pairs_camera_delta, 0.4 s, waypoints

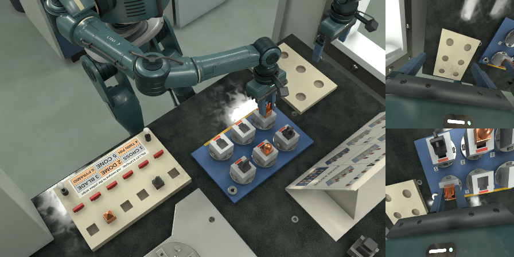R 219 -60 1201, 14 66 74, -79 52 -32, 25. L 406 -241 1205, 3 53 85, -76 56 -33, 110. Base. Camera 1085, -2 -53 -85

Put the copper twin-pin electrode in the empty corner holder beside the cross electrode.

R: position x=+0 y=+6 z=+10 rotation rx=-0.1 ry=-0.4 rz=+0.0 grip=-25 | L: position x=+1 y=+0 z=+0 rotation rx=-0.2 ry=+0.1 rz=+0.0 | base forward=+0 left=+0 turn_left=+0.0
